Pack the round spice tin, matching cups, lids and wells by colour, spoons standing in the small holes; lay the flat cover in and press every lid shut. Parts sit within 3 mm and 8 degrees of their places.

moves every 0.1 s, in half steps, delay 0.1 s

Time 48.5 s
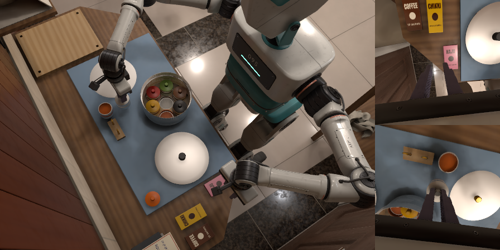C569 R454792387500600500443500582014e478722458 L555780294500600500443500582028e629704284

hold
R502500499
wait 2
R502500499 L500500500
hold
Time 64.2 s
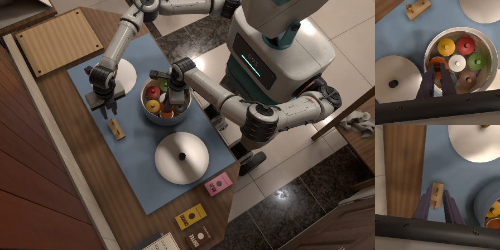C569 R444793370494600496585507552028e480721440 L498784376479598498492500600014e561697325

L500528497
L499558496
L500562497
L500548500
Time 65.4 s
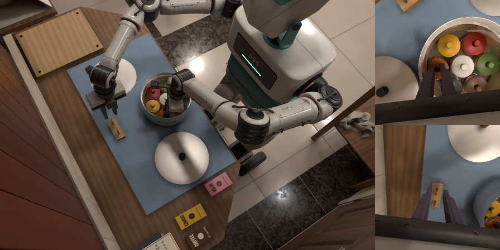C569 R444792370494600496585508552028e480721440 L498800376479598498492500600014e558705325

L502516499
L502496499
L502472499
L500450500e511470501
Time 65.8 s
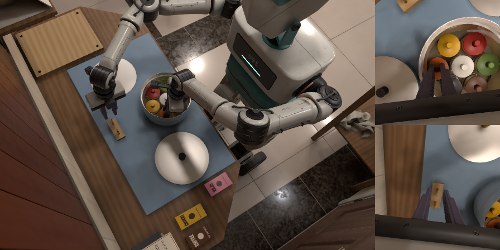C569 R444793370494600496585507552028e480721440 L498799376479598498492500600014e558704325

L500460500
L500484500
hold
hold
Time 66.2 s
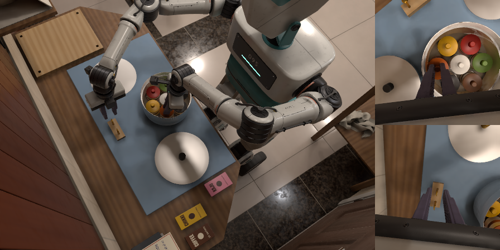C569 R444793370494600496585507552028e480721440 L498793376480598498492500600014e560701325

R508516491 L500512500
R513530481 L500528500
R508536482 L500532500
R501530492 L500526500
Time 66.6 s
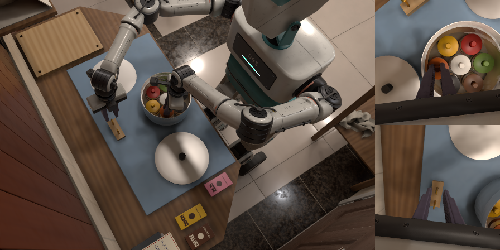C569 R445797367494600496585507552028e481724438 L498797376480598498492500600014e559703325

R500520500 L500518500
R498510501 L502512499
hold
hold
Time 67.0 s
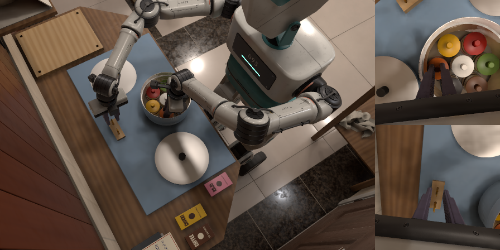C569 R445801367494600496585507552028e480725437 L498800376479598498492500600014e558704325

L500502500
R500500500500500500472 L500502500499500498514
hold
L502502499500500500500
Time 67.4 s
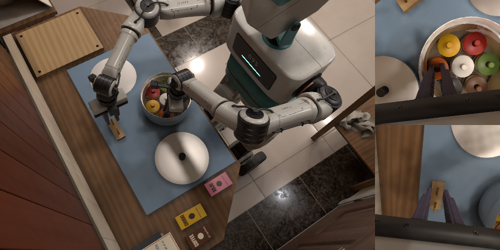C569 R445801367494600496585507552022e480725437 L498800376479598498492500600014e558704325

hold
L500502500
hold
R501494502 L498496501
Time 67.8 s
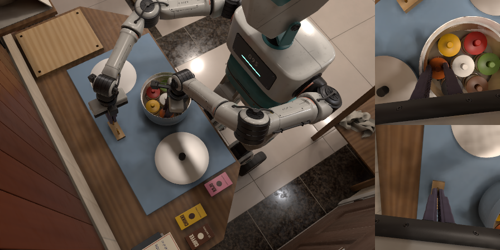C569 R445801367494600496585507552004e480725437 L498800376479598498492500600028e558704325

R508468506 L498466501
R516440515502500499500 L500432500
R535428533 L505410496500498500500
R549434550502500496500e496456565 L511408485500496497500
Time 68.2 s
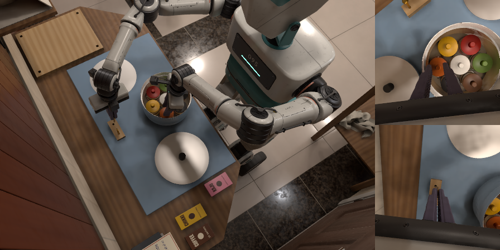C569 R449790370494600496585507552004e480719443 L498787375479598498491500600028e561699324

R558444560 L530432458500492494500
R564450566503500495500 L550462430500486494500e552468447
R568454565 L559484416500484494500e559478437
R569460567505500496500 L562494413502484493500e562488437
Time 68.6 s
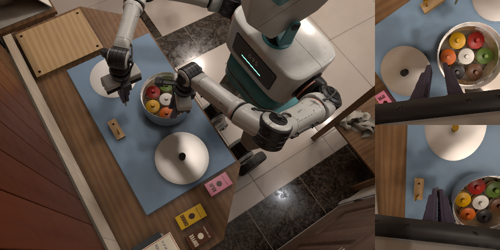C569 R463778384496600497585505552004e480712460 L507777362482598497483500599028e571692314

R571468571 L562502413502484493500e563496439
R572476573503500495500 L559502413502484493500e565500443
R572486573503500495500 L562504413501484492500e566504448
R571498571503500495500 L562506413501484492500e568506451
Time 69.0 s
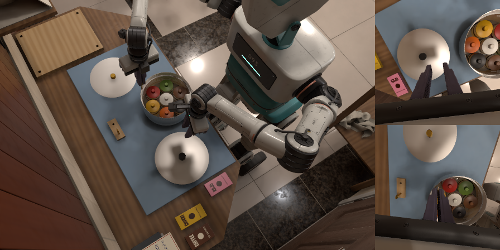C569 R478773399498600498585503552004e483710475 L521777343488599497471499596028e586692300

R558508560 L561506415502484493500e572508455
R544514544502500496500 L561506415502484493500
R525510523 L561506415502484493500
R508504506 L559506413502484493500
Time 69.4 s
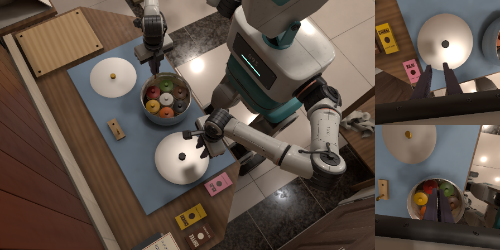C569 R488775409500600499585501552004e485712484 L534779325493600498460499591028e603695290

L559506413500484494500e575518474
L562506413500486494500e574518481
L561504415502486493500e571522483
L558504417502484493500e566524487
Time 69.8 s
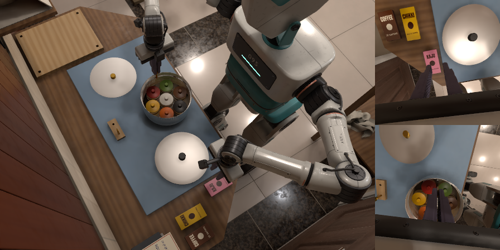C569 R488775409500600499585500552004e485712484 L547780306497600499450499586028e620700285

L548502431500486494500
L537500449502490496500
L519498473
L506500492
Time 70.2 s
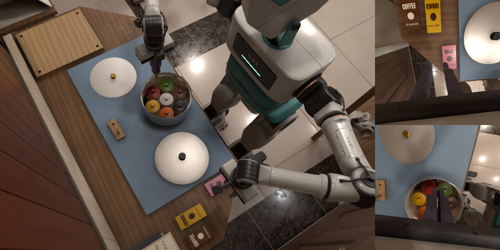C569 R488775409500600500585500552004e485712484 L555780294499600501443499582028e630704284

L500500500
L500500500499500498500
R500506500
R498540501
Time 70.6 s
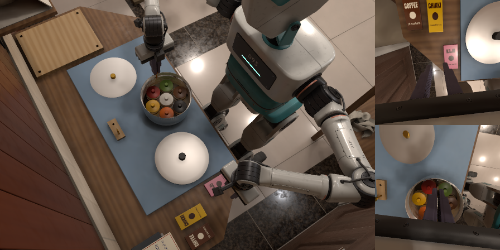C569 R488775409500600500585500552004e485713484 L555780294500600500443500582028e629704284

R498574501
R498582501
R501574502
R501554502500500500500
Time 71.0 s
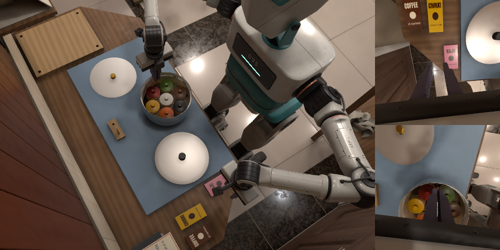C569 R488792409500600500585500552004e484719484 L555780294500600500443500582028e629704284

R500534500
R499522498
R500516500
R500508500
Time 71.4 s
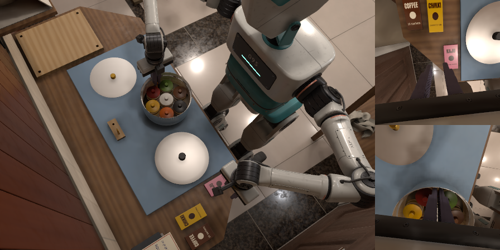C569 R488798409500600500585500552004e483721484 L555780294500600500443500582028e629704284

hold
hold
R500506500e500494500
R500514500
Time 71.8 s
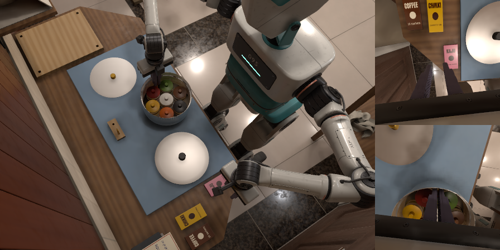C569 R488798409500600500585500552004e483721484 L555780294500600500443500582028e629704284

R500512500
R500508500
hold
R500504500500500500513
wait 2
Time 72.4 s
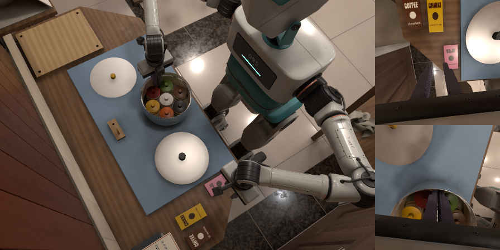C569 R487800409500600500585500552004e483721483 L555780294500600500443500582028e629704284

hold
hold
hold
R500494500
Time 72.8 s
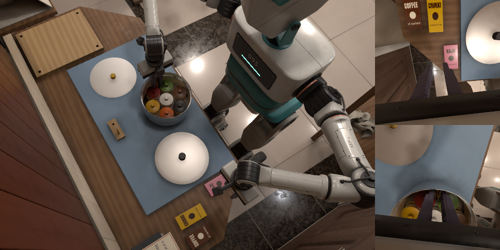C569 R487800409500600500585500552017e483721483 L555780294500600500443500582028e629704284

R500464500
R500432500500500500511
R500430500
R500448500
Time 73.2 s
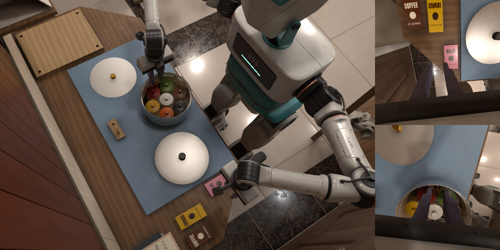C569 R488789409500600500585500552028e484718484 L555780294500600500443500582028e629704284

R500474500
R500492500
hold
hold
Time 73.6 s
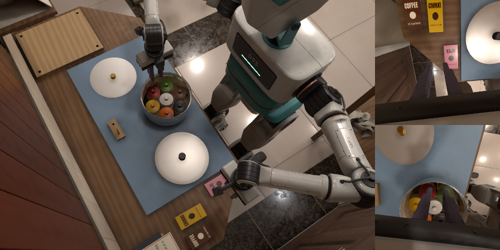C569 R488786409500600500585500552028e484717484 L555780294500600500443500582028e629704284

hold
hold
hold
hold
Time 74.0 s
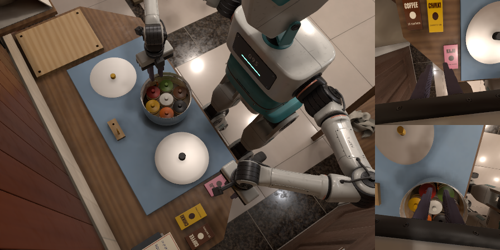C569 R487786409500600500585500552028e484717484 L555780294500600500443500582028e629704284

hold
hold
R479502468
R460504434498500501500e483486438
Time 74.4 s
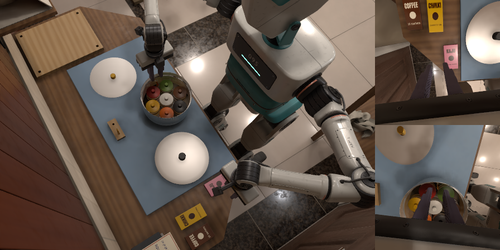C569 R486786407500600500585500552028e483716482 L555780294500600500443500582028e629704284

R449504415497500503500e481488421
R445500407498500504500
R442498404498500504500
R441500403497500505500
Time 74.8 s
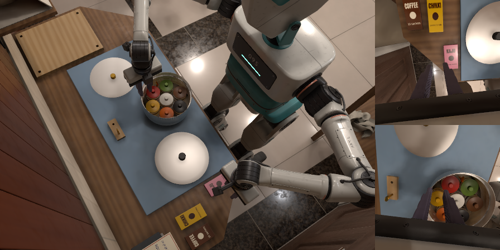C569 R474786387498600499585502552028e480715462 L555780294500600500443500582028e629704284

R441504403
R442508404495500504500
R442514404495500504500
R444520409497500505500
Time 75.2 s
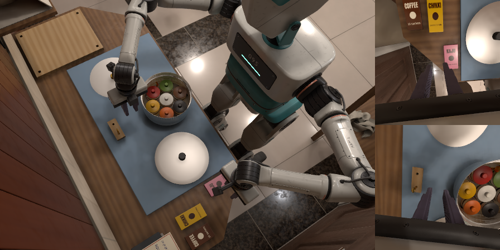C569 R461788367497600498585504552028e480717441 L555780294500600500443500582028e629704284

R452524425497500505500
R465524445
R479514470
R494504490
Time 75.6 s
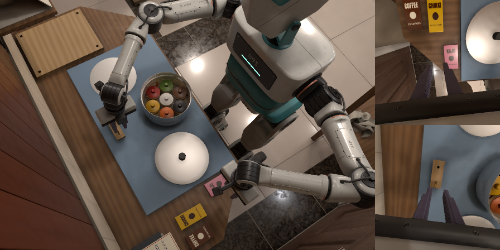C569 R454792354495600497585506552028e484721427 L555780294500600500443500582028e629704284

hold
hold
R491516511
R483534517
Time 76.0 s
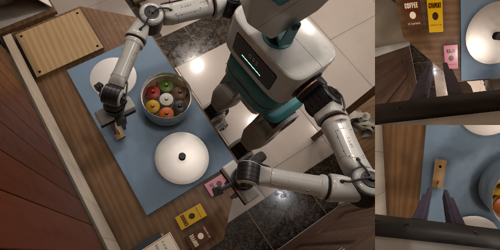C569 R453793355494600496585507552028e484722428 L555780294500600500443500582028e629704284

R488538513
R495530504
R499520498 L500500500
R499512498
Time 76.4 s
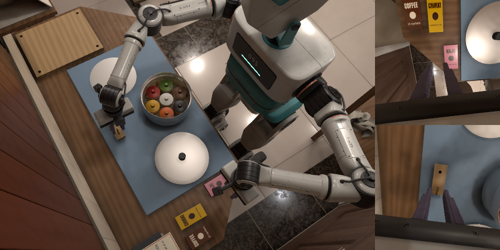C569 R452800357494600496585507552028e483725428 L555780294500600500443500582028e629704284

hold
hold
R500500500498500501472
hold
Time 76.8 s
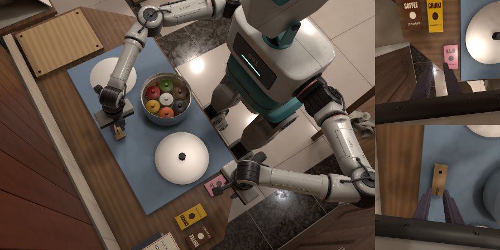C569 R451801356494600496585507552028e483726429 L555780294500600500443500582028e629704284

R500500500500500500500
hold
hold
hold
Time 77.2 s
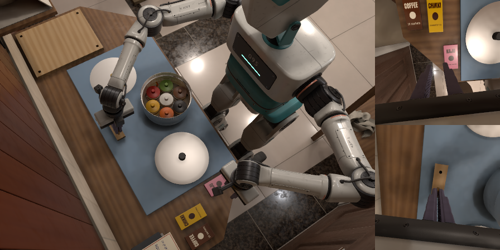C569 R451801356494600496585507552004e483726429 L555780294500600500443500582028e629704284

R501494502
R510468505
R521440508
R546430516502500496500e497452527
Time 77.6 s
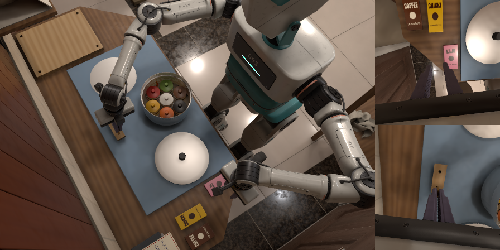C569 R454794357494600496585508552004e482722431 L555780294500600500443500582028e629704284

R568434523e495452534
R580442528503500497500
R585448530503500497500
R587456530503500495500
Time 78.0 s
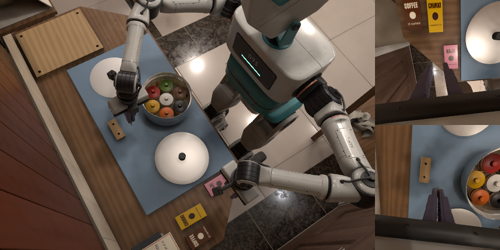C569 R470781363495600497585506552004e482713439 L555780294500600500443500582028e629704284

R590462530503500495500
R594468532503500495500
R596474530
R597486532502500496500e503482513
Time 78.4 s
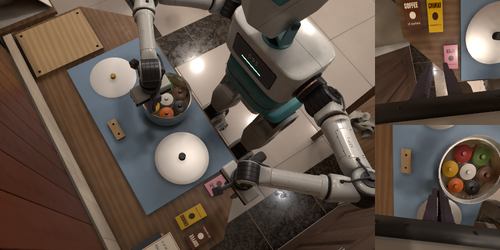C569 R490774369497600498585503552004e482708445 L555780294500600500443500582028e629704284

R594498532503500495500e504484507
R579508526
R558514518
R532510509
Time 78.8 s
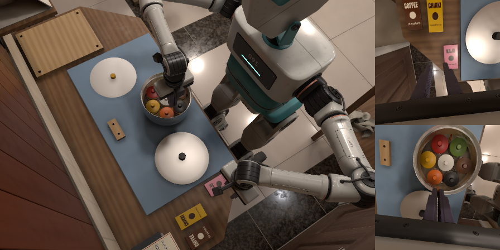C569 R507775375499600499585501552004e482706446 L555780294500600500443500582028e629704284

hold
hold
hold
R502540499
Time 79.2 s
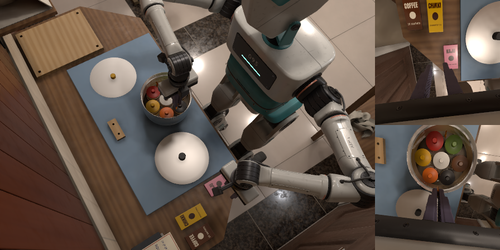C569 R508775375500600500585500552004e482706446 L555780294500600500443500582028e629704284

R502576499502500499500
R502586499
R500574500
R500552500
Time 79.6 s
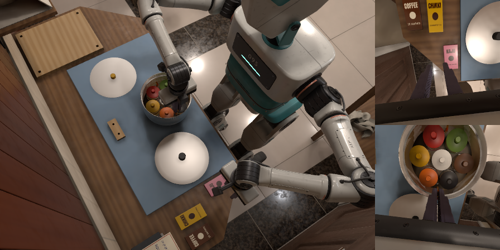C569 R509792375500600501585499552004e481714444 L555780294500600500443500582028e629704284

R500532500
R500522500
R500518500
R500510500
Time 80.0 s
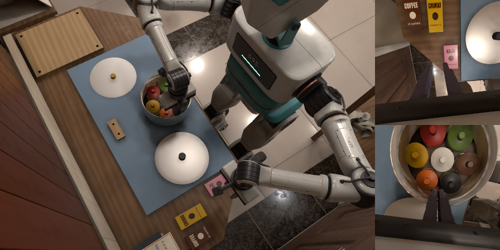C569 R509797375500600500585500552004e480717443 L555780294500600500443500582028e629704284

hold
hold
R500506500e500498500
R500512500e500498500
R500512500
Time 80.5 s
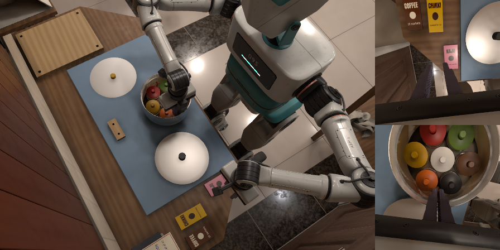C569 R509799375500600500585500552004e480717443 L555780294500600500443500582028e629704284

R500508500
hold
R500504500500500500513
hold
hold
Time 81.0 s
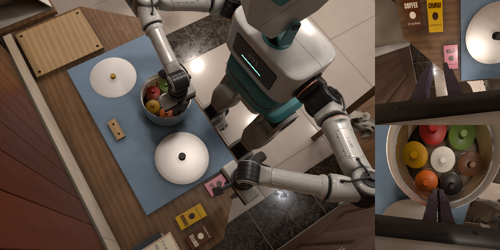C569 R508800375500600500585500552004e480717443 L555780294500600500443500582028e629704284

hold
hold
hold
R500494500
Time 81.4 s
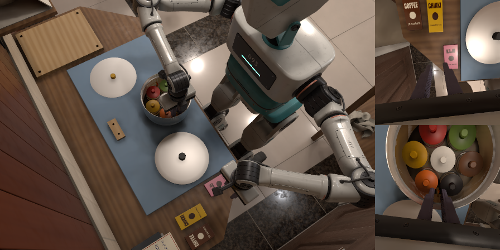C569 R508800375500600500585500552017e480717443 L555780294500600500443500582028e629704284

R500464500
R500432500500500500511
R500430500
R500448500
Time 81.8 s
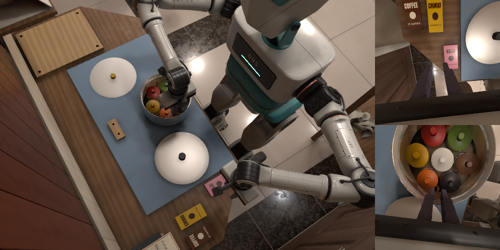C569 R508791375500600500585500552017e481712444 L555780294500600500443500582028e629704284

R500474500
R500492500
hold
hold
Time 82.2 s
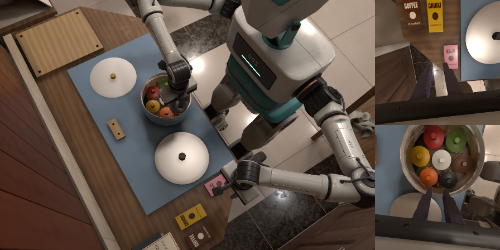C569 R509786375500600500585500552028e481711444 L555780294500600500443500582028e629704284

hold
hold
hold
hold
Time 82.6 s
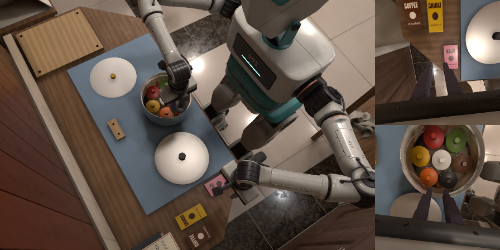C569 R509786375500600500585500552028e481711444 L555780294500600500443500582028e629704284

hold
hold
R478504514500488500518
R454508530500474500500
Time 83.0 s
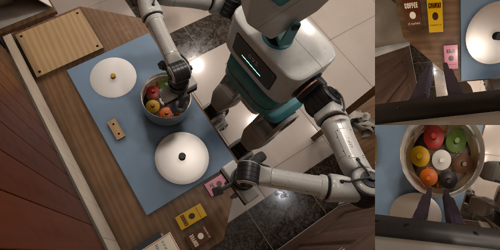C569 R508786375500600500585500553028e481711446 L555780294500600500443500582028e629704284

R441508542499468498500
R436506546500464500500
R435502544500464500500e499504559
R434498543500464500500e501506555
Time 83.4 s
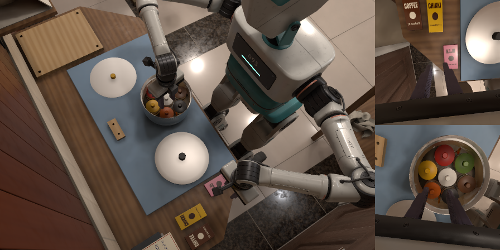C569 R495787384501600500569500573046e480714459 L555780294500600500443500582028e629704284

R434494543500462500500e502508554
R435496547501462502500
R433496545500462503500
R435498544500462500500
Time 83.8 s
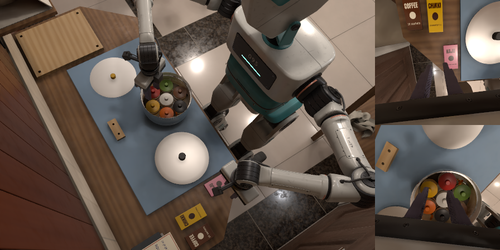C569 R481786394500600500546500589046e480716471 L555780294500600500443500582028e629704284

R435500544500464500500
R435504544501464502500
R435510544501462502500
R435516544501462502500
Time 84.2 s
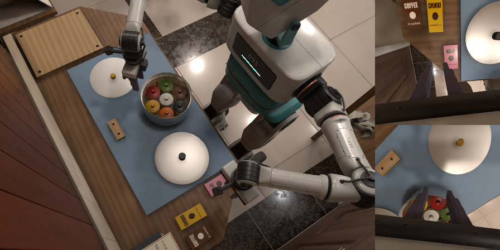C569 R467787404501600500520500598046e482719478 L555780294500600500443500582028e629704284

R436524543500462500500
R438528541498464501500e505508517
R442536540500464503500
R445540538500462503500
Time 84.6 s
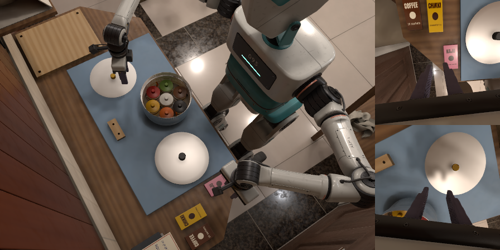C569 R453792413501600499492501600046e483722483 L555780294500600500443500582028e629704284

R448548535501462502500
R451550532500464500500
R461544526500470500500
R472534519501478502500
